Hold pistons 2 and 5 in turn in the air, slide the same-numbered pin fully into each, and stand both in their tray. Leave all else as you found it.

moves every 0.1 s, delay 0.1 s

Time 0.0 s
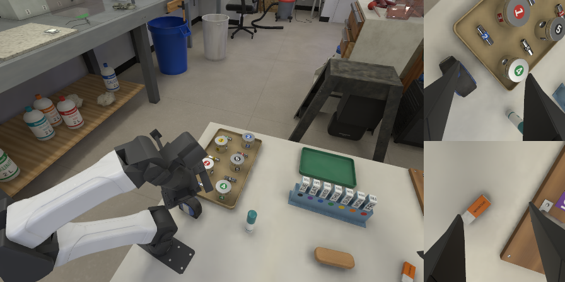C543 R636635303507596528594484529075 L486628355520591537592470524075

hold
R499494497503500498500 L500498501497497499500
R496484494509499495500 L499496503493493498500
R490476499512491491500 L499492507487486496500
R485474512511480489495 L499489512483481493500
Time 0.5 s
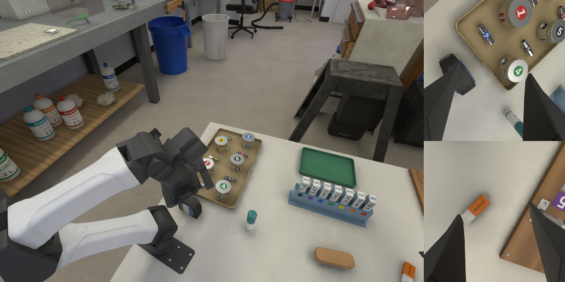C543 R634629303512591539591474533070 L485626357518594529587471539075

R482478524507471487500 L500487518480478490500
R479483531504467487496 L499487524480476487500
R477484535503465486500 L497487528481476485500
R477486536503465486500 L494488531483477483500
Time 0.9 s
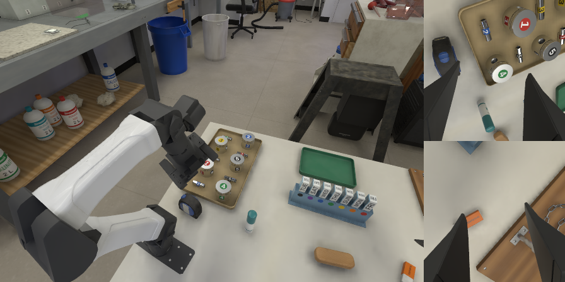C543 R626623314509588547564459565066 L484621365527596512563473573075

R476489535503465487500 L490490534485477483500
R474492534502465487495 L486492537487477483500
R472494533502465487500 L483493534490480485500
R470494532503465486497 L482496529493484487500
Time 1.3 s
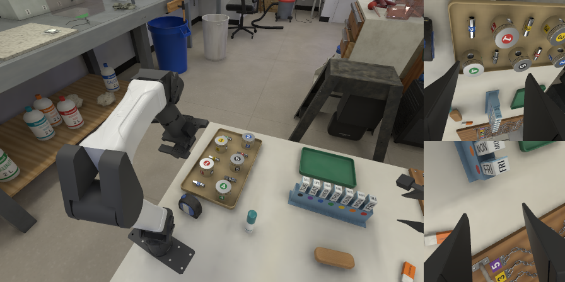C543 R616620327501585552521449583058 L479618378544590507532477592075

R469495530504466486500 L484497523495489490500
R466496530504465486497 L486498519497491492500
R464497530505465487500 L488498515498493494500
R463498531505466487497 L490499511499496495500
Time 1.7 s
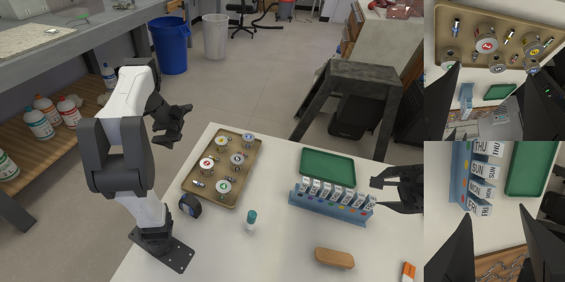C543 R606619336493584555480445581055 L475618383551586509518480596075

R461500530506466486500 L492499509500498496500
R459500529507466486497 L493499507501498497500
R457502526507465486500 L496499505501499498500
R456503524508465486497
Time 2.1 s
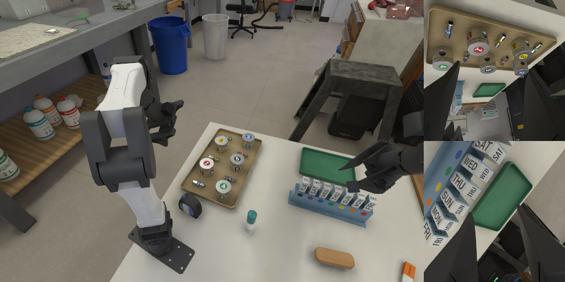C543 R591619347483581556439447559049 L473618386553584510513480597075

R453505523508465487500 L500499502
R450506522509466487497
R447507521510466487500
R445508519510466487497
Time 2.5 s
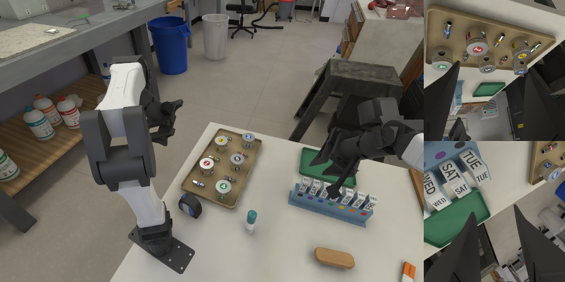C543 R571621356471578555411457515040 L473618386554584510514479597075

R444509518511466488500
R442509516511466488497
R440510511512466488500
R438510509513466489496
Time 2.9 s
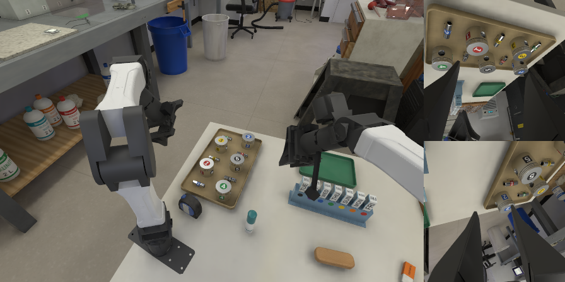C543 R549624361460576552409473469033 L473618386554584510514479597075

R437512506513466489500
R436513505514467489495
R433514501515467490500
R432514496515467491500
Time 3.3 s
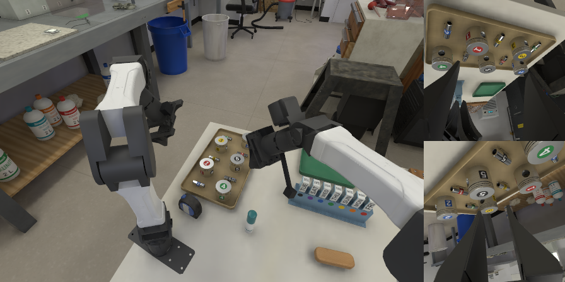C543 R529628363451573547425491435028 L473618386554584510514479597075

R434515493514469492500
R438517491514471492500
R453519492510478494500
R470522494506486496500
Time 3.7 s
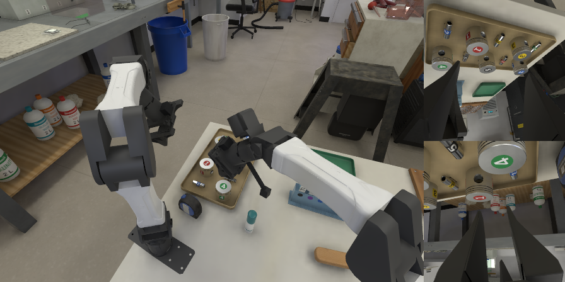C543 R506635360442572539455512412028 L473618386554584510514479597075

R484519496503493499500
R494512498
R498508499
R500503499
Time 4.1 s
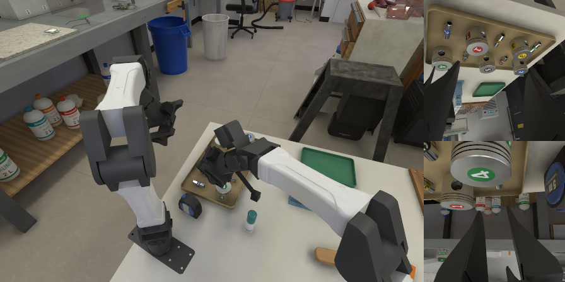C543 R503639359441571538458513410028 L473618386554584510514479597075

hold
hold
R493512503499500498500
R486525507497500497500
R482535512497500496500
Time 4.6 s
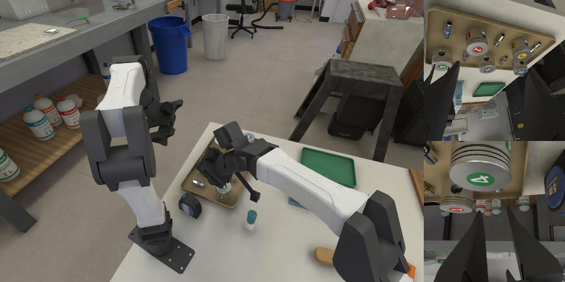C543 R500643361442573538458513410028 L473618386554584510514479597075

R482539510496500496500
R485534506
R488526504
R491517503
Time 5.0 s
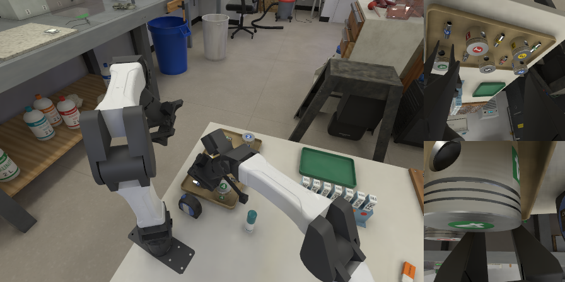C543 R495654364444575535459512410028 L472618386554584510514479597075

R494511502
R497507501
hold
hold
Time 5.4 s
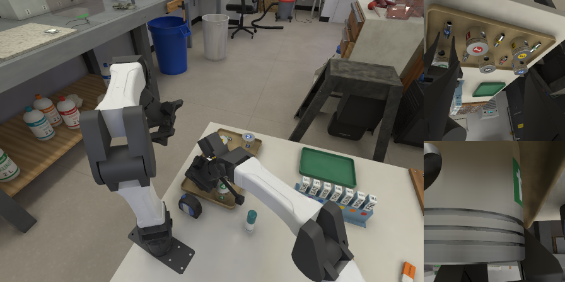C543 R494656365444575536459512410028 L473618386554584510514479597075

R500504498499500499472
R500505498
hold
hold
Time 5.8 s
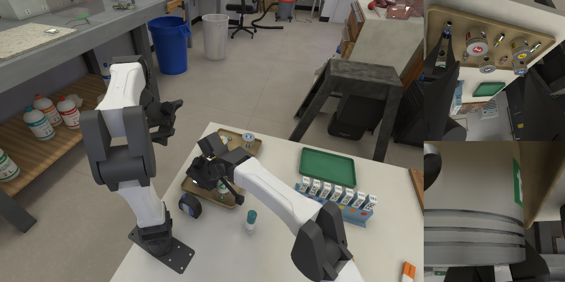C543 R494656365444575535459512410014 L473618386554584510514479597075

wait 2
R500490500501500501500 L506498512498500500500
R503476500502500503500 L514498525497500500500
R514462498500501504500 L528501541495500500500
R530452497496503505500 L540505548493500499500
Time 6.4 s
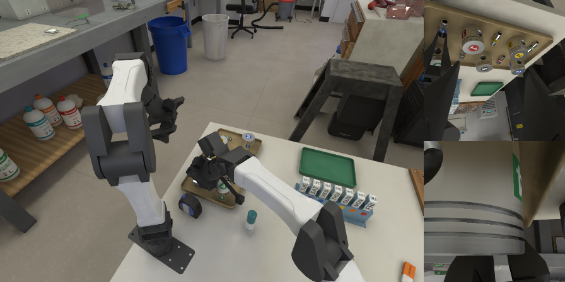C543 R495653365444575535458511410014 L475617392554584508514482597075

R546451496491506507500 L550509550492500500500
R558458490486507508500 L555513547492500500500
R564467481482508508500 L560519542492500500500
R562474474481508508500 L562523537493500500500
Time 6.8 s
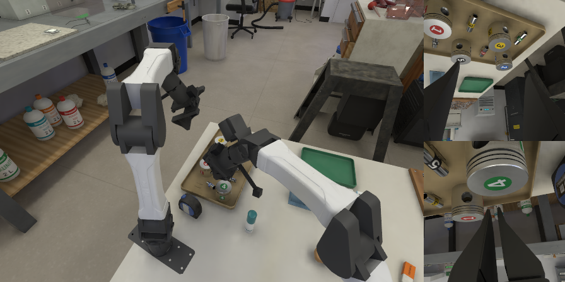C543 R513638362440574529452496412000 L494620409554584499514493599075

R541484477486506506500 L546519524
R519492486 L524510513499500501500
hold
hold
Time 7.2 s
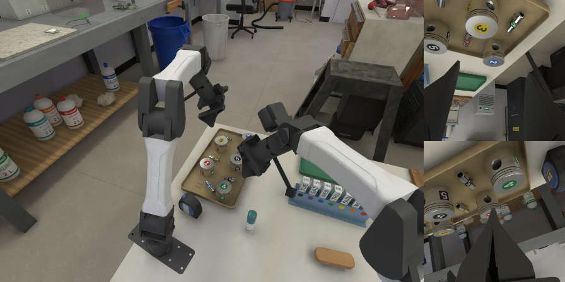C543 R527632356437574523447480418000 L508626416554584494515498599075

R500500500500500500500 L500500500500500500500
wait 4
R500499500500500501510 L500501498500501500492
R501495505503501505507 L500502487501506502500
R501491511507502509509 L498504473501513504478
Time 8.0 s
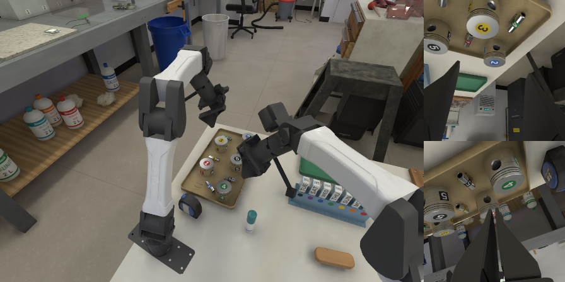C543 R527632357435572525447480418004 L508627413552585491519498598056

R506485517511503515500 L497507454501521506500
R510478520515504519516 L495509442501527507487
R514473517518503520500 L492512433500529507500
R517471511519502520509 L489513434500529507493
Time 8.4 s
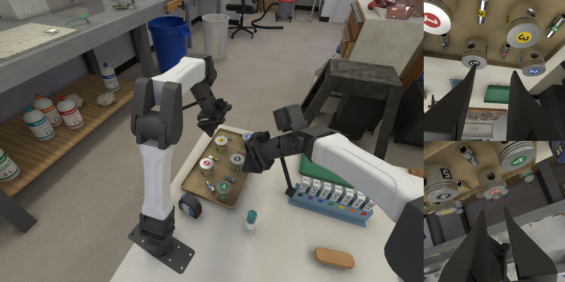C543 R531625365423549540447484417030 L506631392540589477550500586033

R519471502519500519500 L488514440499525505500
R521473494519498517508 L487513450498520504496
R522474485520497515500 L488510462498515503500
R522476478520497513506 L490507471498511503500
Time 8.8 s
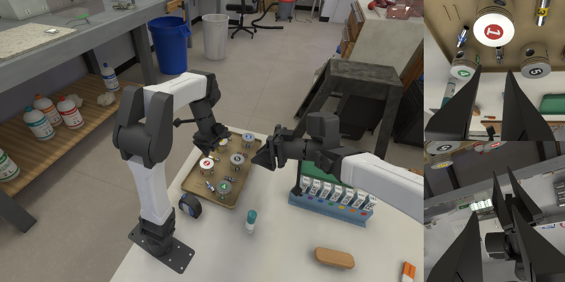C543 R538617363415524547450493414039 L502635377530590468569503573029

R520480474517496510500 L492505478499509502500
R518484474514496507500 L494505483499506501497
R514488476511497505500 L495504487499505501500
R512492479509498504504 L496503490499504501500
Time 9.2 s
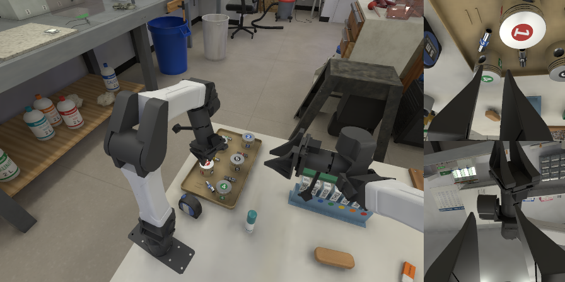C543 R545611354412505547454506412049 L500637370525590464575505566026

R509494484507498502500
R507496488505499501500
R505496491504499501500
R503497492
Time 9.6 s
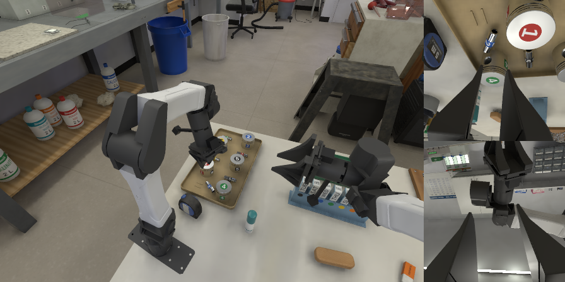C543 R547610350411501546455511412049 L499638370525590464576506565026

R502498495502499501500
hold
hold
hold
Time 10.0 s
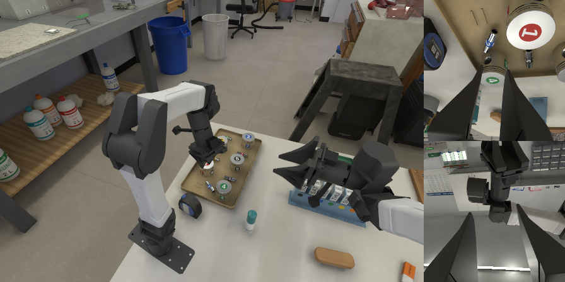C543 R548610349411499545455512411049 L499638370525590464576506565026

L501513497502501502500
L502526495504501504500
L503537491505501505500
L503538489505501505500
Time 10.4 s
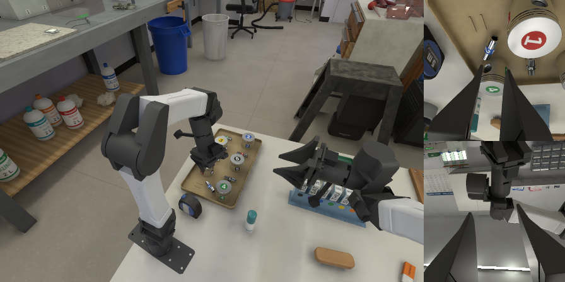C543 R548610349411499545455512411049 L500648368520592468576506565026

L502535490
L502529492
L501521494
L501514495
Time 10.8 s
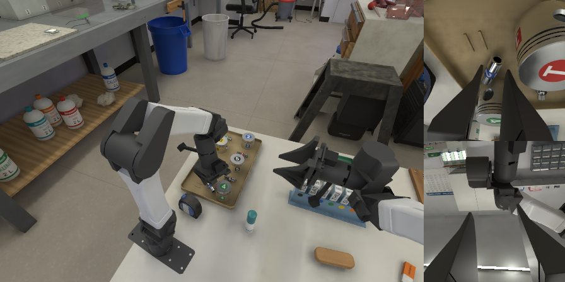C543 R548610349411499545455512411049 L501657365519593470576506564026

L500509496
hold
hold
L500501499499500501474
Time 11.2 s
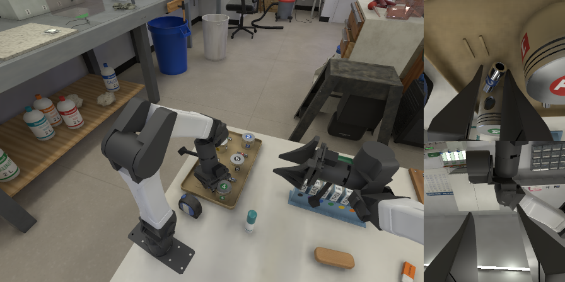C543 R548610349411499545455512411049 L501658364519593470576506564026

hold
L500501500
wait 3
L498490505501500500500
L496478510
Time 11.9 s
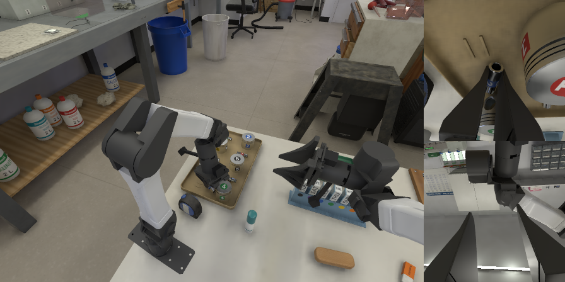C543 R548610349411499545455512411049 L501658364518593469576507564014

L495467512
L496463511501499499500
L507462508502496498500
L521463505503493497500
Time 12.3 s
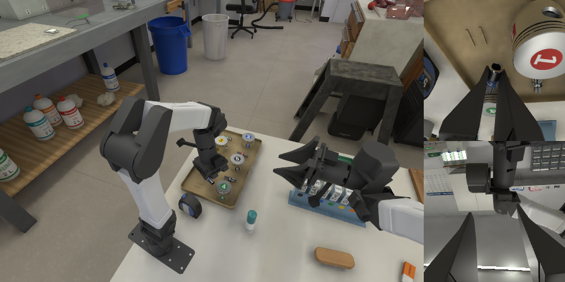C543 R548610349411499545455512411049 L500647368519593470576506565014

L536463501503488495500
L548462496502486494500
L554460490500485493500
L554459484498485492500
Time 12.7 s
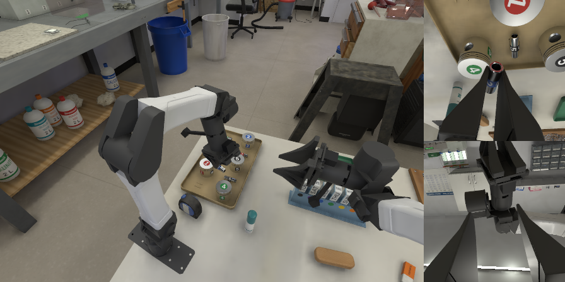C543 R548610349411499545455512411049 L516632367530593477564498577014

L547464480496487492500
L539470479496489493500
L528478482496492495500
L520484487497495496500
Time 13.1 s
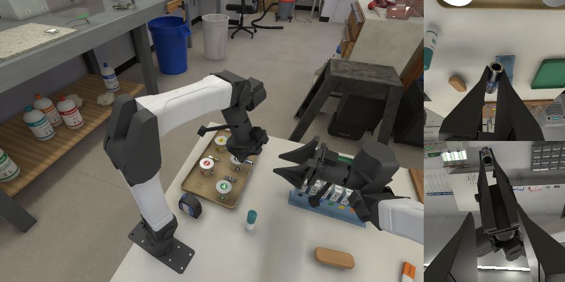C543 R548610349411499545455512411049 L531621360541588478552497585014

L514489492498497497500
L510493495499498498500
L507496498
hold
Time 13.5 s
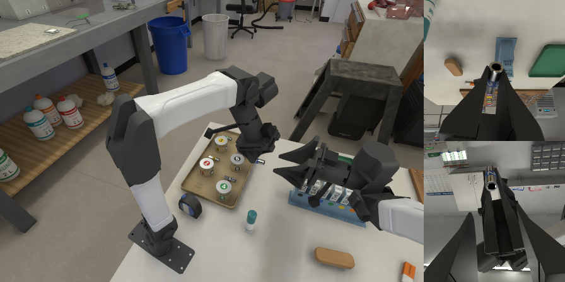C543 R548610349411499545455512411049 L534618358543587477549498587014

hold
hold
R495504502
R488510505
R486512508500501501500
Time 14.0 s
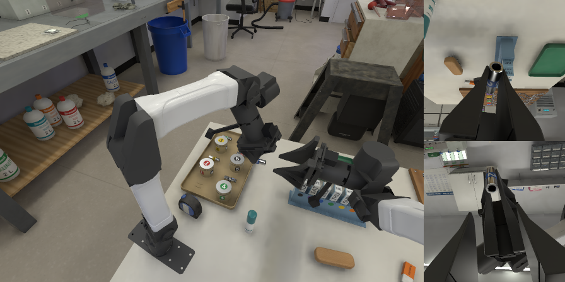C543 R546611350411499545455512412049 L534618358543587477549498587014

R484510508500501501496
R485505508
R486503508501500500487
R489501507
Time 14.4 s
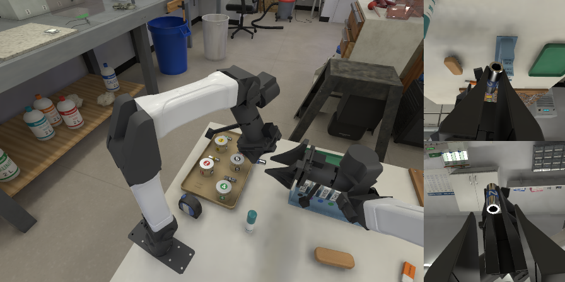C543 R541614352411499546454512412035 L534618358543587477549498587014

R492501506
R495500504
hold
hold
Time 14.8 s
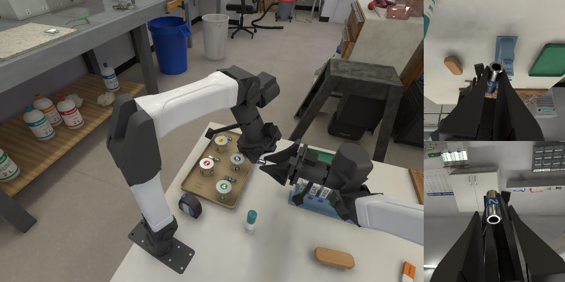C543 R539614354411498546455512412034 L534618358543587477549498587014

R499500502500500500466
hold
hold
hold
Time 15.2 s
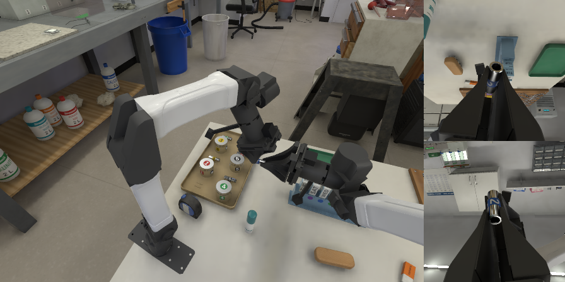C543 R539614354411498546455512412014 L534618357543587477549498587014

hold
hold
L503498501501500499526
hold
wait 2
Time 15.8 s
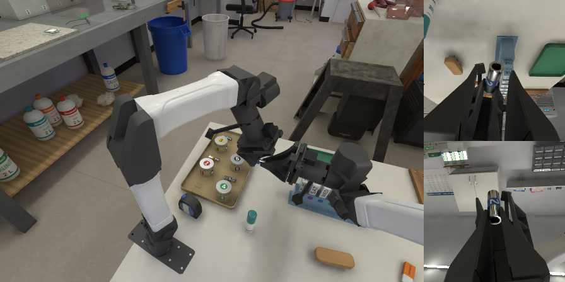C543 R539614354411498546455512412014 L534618357543587477549498587040

L497499505500499499510
L488501513
R505497497501501501500 L488502526499496498506
R517491490501503502500 L498503543498492499500
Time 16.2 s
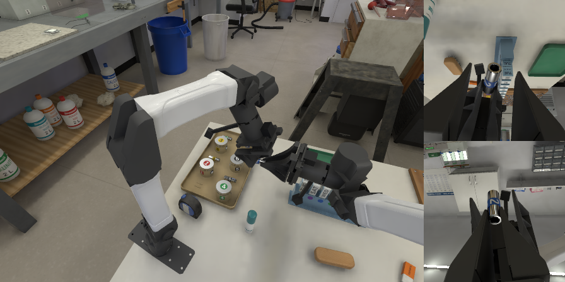C543 R539614354411498546454512412014 L532618360544587478548498588055

R530484477502505503500 L510504555496490500505
R543476466503507505500 L516507563496489500500
R547474456505508506500 L512513565496489499505
R547479449506509505500 L507518564496489499500
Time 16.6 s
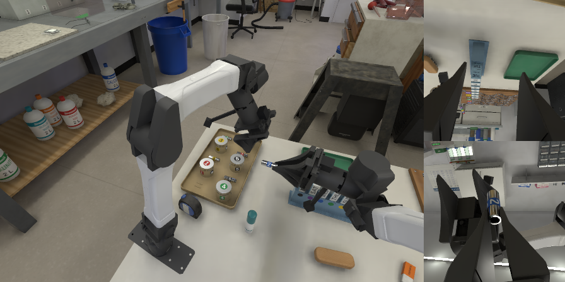C543 R553608343416493553446511416014 L536620384548586481534502594066

R540487447505508504500 L502523562496489499504
R532495451504507504500 L498526558497490499500
R523499459503506503500 L494526550497491499500
R516502467503504502500 L493523540498492499500
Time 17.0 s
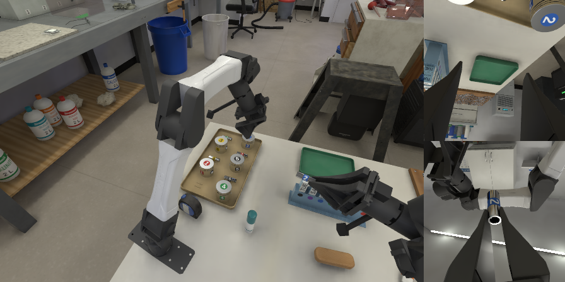C543 R565605327421486560438512422014 L536628403551585483523505597070

R511501474503503501500 L494519531498494499504
R507500481503502501500 L495515525499495499500
R505500485502502501500 L497512520
R503500489502502501500 L497510516500497499500
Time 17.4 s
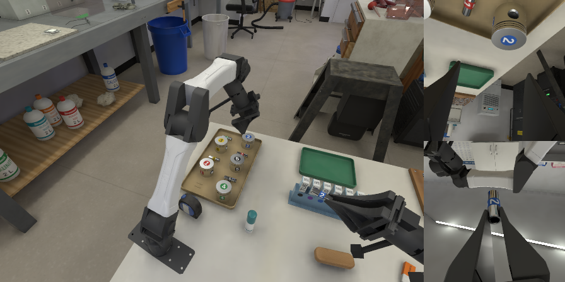C543 R569606318424484563435513425014 L534634413552584485516508598074

R502500492 L498509512
L499507509499498499500
R501498498 L499506506
hold
